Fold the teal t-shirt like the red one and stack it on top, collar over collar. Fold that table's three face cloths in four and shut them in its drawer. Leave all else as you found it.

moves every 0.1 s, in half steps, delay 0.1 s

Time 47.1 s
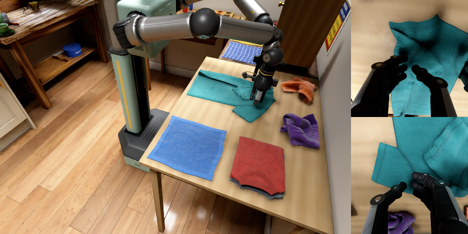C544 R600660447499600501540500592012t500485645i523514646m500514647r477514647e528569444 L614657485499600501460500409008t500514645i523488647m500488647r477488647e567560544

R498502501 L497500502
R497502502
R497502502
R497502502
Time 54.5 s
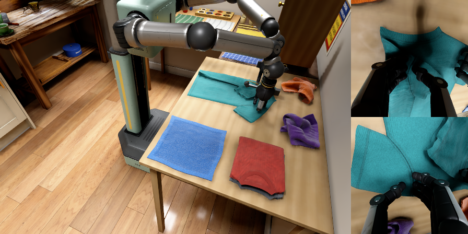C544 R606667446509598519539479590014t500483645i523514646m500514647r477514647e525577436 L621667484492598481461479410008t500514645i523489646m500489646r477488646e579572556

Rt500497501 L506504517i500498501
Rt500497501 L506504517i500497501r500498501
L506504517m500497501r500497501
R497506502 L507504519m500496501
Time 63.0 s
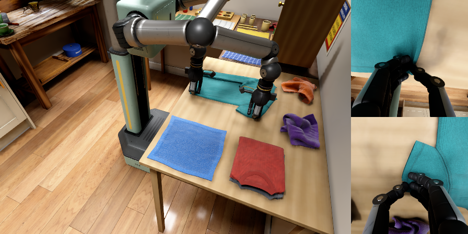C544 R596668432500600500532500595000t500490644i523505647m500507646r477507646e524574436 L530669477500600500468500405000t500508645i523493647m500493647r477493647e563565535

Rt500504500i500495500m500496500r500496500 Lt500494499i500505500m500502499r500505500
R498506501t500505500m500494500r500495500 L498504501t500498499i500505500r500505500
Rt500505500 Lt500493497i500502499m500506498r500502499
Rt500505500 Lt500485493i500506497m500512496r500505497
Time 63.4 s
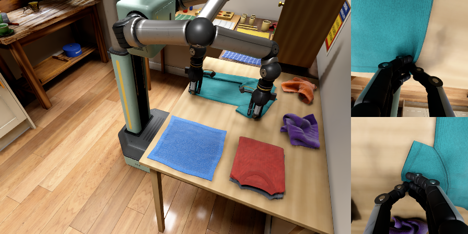C544 R596668432500600500532500595000t500492645i523501647m500505648r477503647e524574436 L530668477500600500468500405000t500507646i523498647m500492647r477498647e563565535

Rt500506500 Lt500477488i500510495m500516494r500509495
Rt500510495i500496498m500492496r500495497 Lt500476486i500510495m500517493r500509495
Rt500519490i500492496m500486494r500491496
Rt500525485i500489494m500482492r500488494 Lm500519492
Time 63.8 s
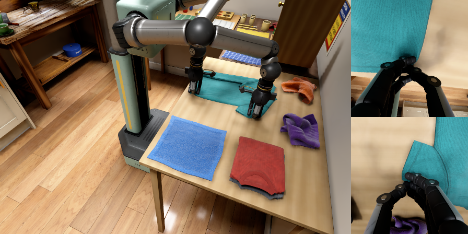C544 R596668432500600500532500595000t500493646i523498646m500506648r477499646e524573436 L530668477500600500468500405000t500501644i523506643m500491648r477506642e563565535

Rm500482492 Lr500501500
Rr500495497 L500506504
Rt500521487i500498499
hold
R500504507 L500504504
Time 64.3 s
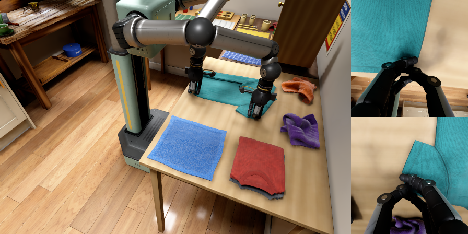C544 R596668432500600500533500595000t500497644i523489641m500507649r477489641e524573435 L530668477500600500468500405000t500500643i523508641m500490649r477507641e563564535

R501496509 L501500506
R500484512 L501496506
R502468515500498500500 L500492507498500501500
R503458520 L499486510496500500500
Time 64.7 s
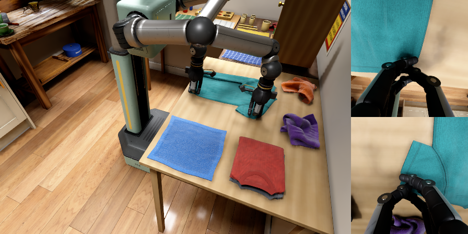C544 R597666433500600501532500595000t500498644i523489641m500509649r477489641e524573436 L530668477499600500468500405000t500499643i523508641m500489649r477507641e563564536

R504458521 L501484509496500500500
R505460523 L502484511497500502500r500501500
R506462525t500496501i500514506m500494497r500514506 L504484510497500502500
R508466528502500499500i500515506m500495497r500515506 L504486510497500502500
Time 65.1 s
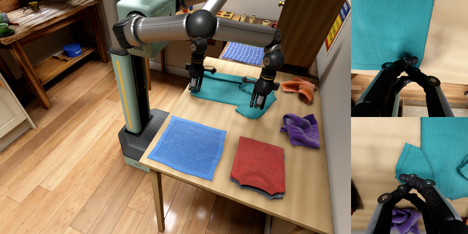C544 R598658437500600501532500595000t500498644i523489641m500509650r477489641e524568439 L531665479499600498468497405000t500498642i523508641m500489650r477508641e565563539

R509468530 L503486512494500501500
R507470531 L503488512494500501500
R508472535502500499500t500505498i500501500m500494497r500501500 L504488514495500503500t500507503i500488505m500507497r500488505
R509474537t500503499i500501500m500495498r500501500 L504488514495500503500
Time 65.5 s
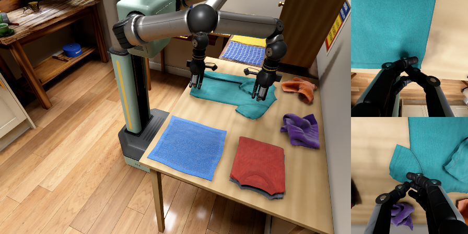C544 R600650444500600502531498595000t500493645i523503646m500508648r477503646e525565442 L532662481497600493468493406000t500498642i523508641m500489650r477508642e568561544

R511478536m500496498 L503490512494500501500
R511480536502500499500t500502499 L503492512494500501500
R507486526 L502494511t500499499i500499500m500507497r500499500
R502492518i500499500r500499500 L500496507498500501500t500500499
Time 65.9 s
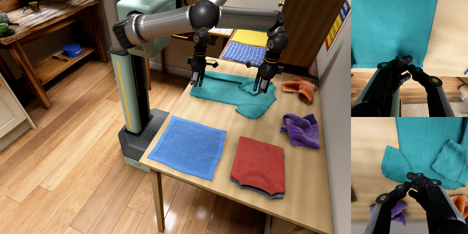C544 R603646450501600503532497595000t500494645i523503646m500508648r477503646e527563447 L532660483495599490468489406000t500505645i523497646m500491649r477497646e571561549

R498496508 Lt500499499m500506498
hold
hold
R498500501t500501499
Rm500496498 L499498503
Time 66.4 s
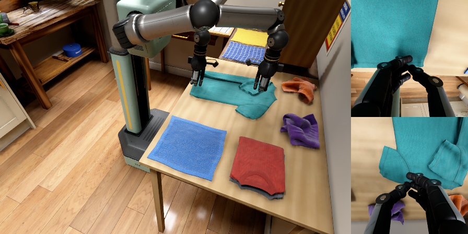C544 R603645453501600503532497595000t500494645i523502646m500508648r477502646e528563448 L533660484495599489468488406000t500505644i523497646m500491649r477497646e571561550

hold
R494500499t500501499i500501500m500497498r500501500 Lt500500499m500504498r500499501
R492506491t500494500i500508500m500504499r500508500 L498500497t500507500i500493501m500498498r500493501
R487514482t500484501i500517501m500513500r500517501 L496500493502500499500t500516501i500485501m500489499r500485501
